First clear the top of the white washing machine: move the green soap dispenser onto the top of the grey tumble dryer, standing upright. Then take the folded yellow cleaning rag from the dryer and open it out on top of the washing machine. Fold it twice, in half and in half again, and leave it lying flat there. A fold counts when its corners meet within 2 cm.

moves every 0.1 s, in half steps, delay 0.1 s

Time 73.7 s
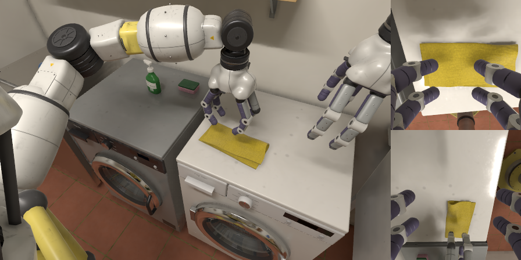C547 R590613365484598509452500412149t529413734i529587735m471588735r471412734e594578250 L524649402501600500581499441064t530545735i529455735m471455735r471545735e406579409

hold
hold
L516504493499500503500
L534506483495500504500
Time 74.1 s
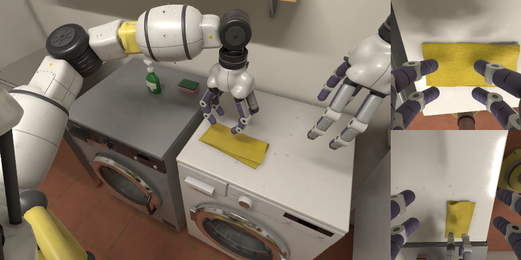C547 R590613365484598509452500412149t529413734i529587735m471588735r471412734e594578251 L525649402500600499581499441064t530545735i529455735m471455735r471545735e408579409

L557512470493500508500
L569516467491500509500
L573518463491502509500
L570518464491502509500
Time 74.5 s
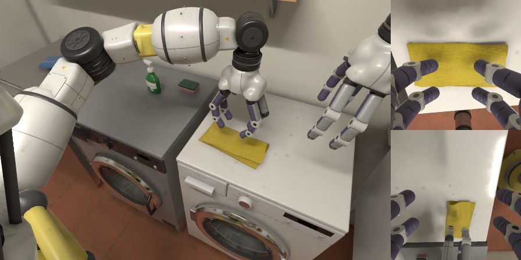C547 R590613365484598508452500412149t529413734i529587735m471588735r471412734e594578251 L537651395494599492581500441064t530545735i529455735m471455735r471545735e425582404

L558522468494500507500
L544526476495500504500
L523530488
L507530497e503506501
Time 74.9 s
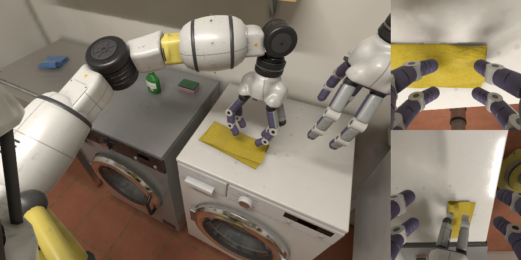C547 R590613365484598508452500412149t529413734i529587735m471588735r471412734e594578251 L546655390489599487580501441064t530545735i529455735m471455735r471545735e439586398

L500526500
L497522499
L497520497
L493520494
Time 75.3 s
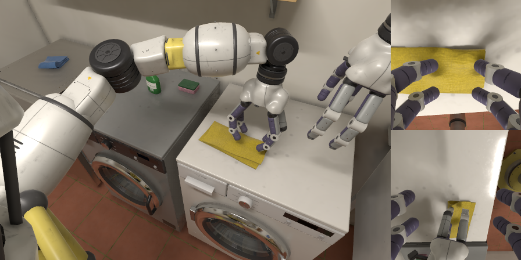C547 R590613365485598509452500412149t529413734i529587735m471588735r471412734e594578251 L547661390490599488580501441064t530545735i529455735m471455735r471545735e437587399

L493518490
L493518490
L494518492
L492518493
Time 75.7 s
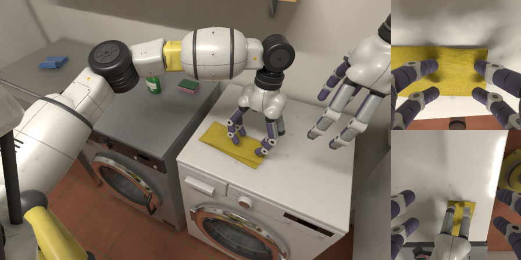C547 R590613365484598509452500412149t529413734i529587735m471588735r471412734e594578251 L545665388490599488580501441064t530545735i529455735m471455735r471545735e436589400

L496510495
hold
hold
hold
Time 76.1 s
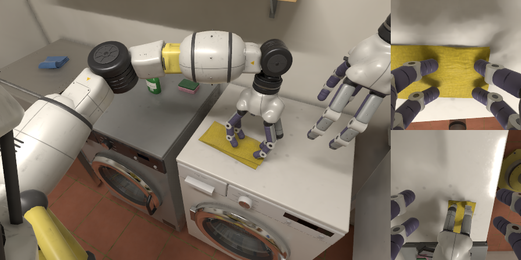C547 R590613365484598509452500412149t529413734i529587735m471588735r471412734e594578251 L544666387490599488580501441064t530545735i529455734m471455735r471545735e435589401

hold
hold
L500476500
L502456499500502500500
L504452500500512500500
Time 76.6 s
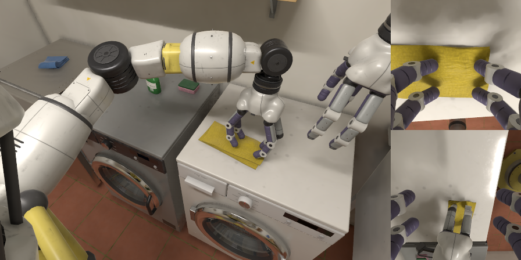C547 R590613366484598509452500412149t529413734i529587735m471588735r471412734e594578251 L544664387490599488580501441064t530545735i529455734m471455735r471545735e435587400

L508470499502524499500
L509488500501532497500
L506496499501536497500
L503498501501538497500
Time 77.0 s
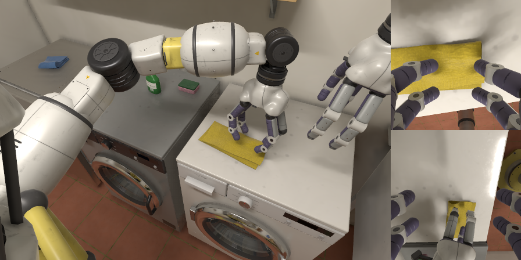C547 R590613365484598509452500412149t529413734i529587735m471588735r471412734e594578251 L546658387490599490566500425064t530545735i529455734m471455735r471545735e437587399

L504498500501538497500
L504500500500538496500
L504500498500538496500
L504500498501538497500
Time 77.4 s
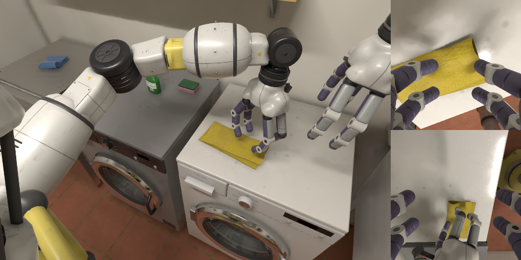C547 R590613365484598509452500412149t529413734i529587735m471588735r471412734e594578251 L547658387490599493546498411064t530545735i529455734m471455735r471545735e438587399

L506500499501538497500e505496496
L506500499499538498500
L504500500500538496500
L504502500500538496500
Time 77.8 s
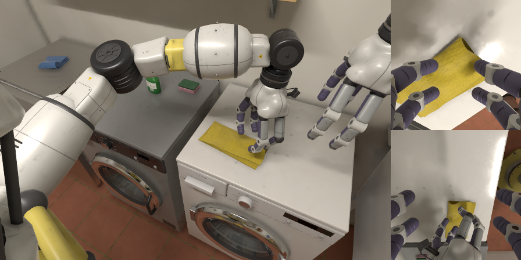C547 R590613365484598509452500412149t529413734i529587735m471588735r471412734e594578251 L548657387490599496520498402064t530545735i529455734m471455735r471545735e439587398

L504502500501538497500
L506502499501538497500
L506502499500536496500
L504502500500538496500
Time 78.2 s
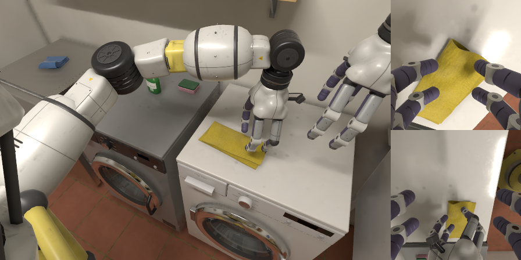C547 R590613365484598509452500412149t529413734i529587735m471588735r471412734e594578251 L549658387492600499489498401064t530545735i529455734m471455735r471545735e439589398

L503500501500538496500
L504502498501536497500
L503502501501536497500
L504502498499536498500
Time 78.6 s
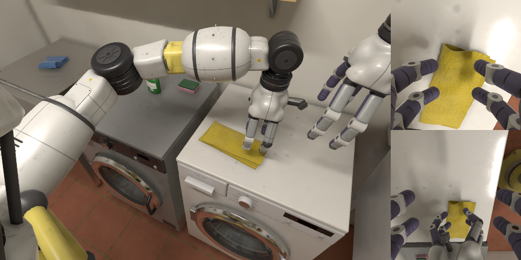C547 R590613365484598509452500412149t529413734i529587735m471588735r471412734e594578251 L550658387494600501465499406064t530545735i529455734m471455735r471545735e438590399

L503502501498534496500
L504504500501530497500
L504508500501524497500
L505518498e501506502
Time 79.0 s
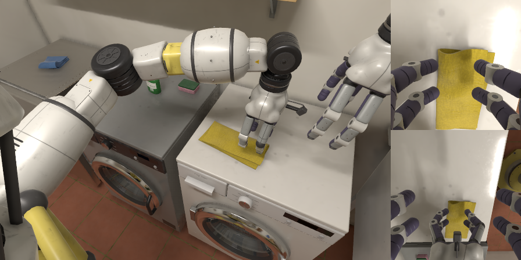C547 R590613366484598509452500412149t529413734i529587735m471588735r471412734e594578251 L551659388497600502444500417064t530545735i529455734m471455735r471545735e438591400

L502528499500504500500e497508503
L499532498e500512504
L498528495e496514506
L495522494e492506506
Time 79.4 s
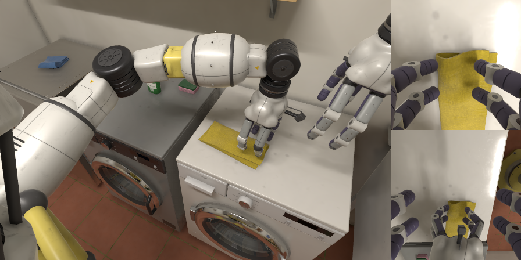C547 R590613365484598509452500412149t529413734i529587735m471588735r471412734e594578251 L551664387497600502441500420064t530545735i529455734m471455735r471545735e437593401

L495520494e492508506
L496514495
L498510496t500502500i500498500m500498500r500502500
L498504496
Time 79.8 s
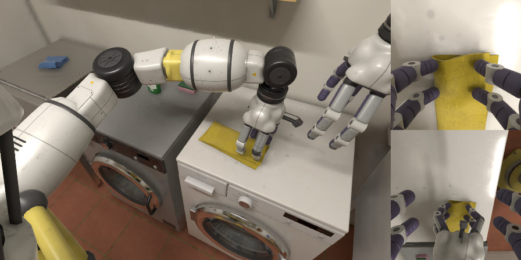C547 R590613365484598509452500412149t529413734i529587735m471588735r471412734e594578251 L550668386497600502441500419064t530545735i529455734m471455735r471545734e437595402

L498502496t500505500i500496500m500496500r500505500
L496502495t500505500r500505500
L496502495t500507500i500496500m500496500r500507500
L496502495t500506500r500507500
